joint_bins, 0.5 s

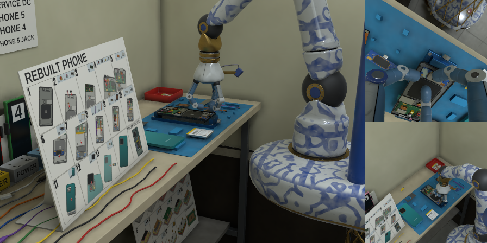R joints 14 10 2 123 0 47 -101, 410 -73 41, 1 0 -100, 1 100 0, 23, tips 0 -20 133, 17 10 132, -17 10 132. Torso joints 403. Base. Camera -145 1287 477, 41 -86 -31, -90 -43 0

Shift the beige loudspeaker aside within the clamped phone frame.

128 128 128 129 128 127 128 43 128 128 128 128 128 128 128 128 128 128 128 128 128
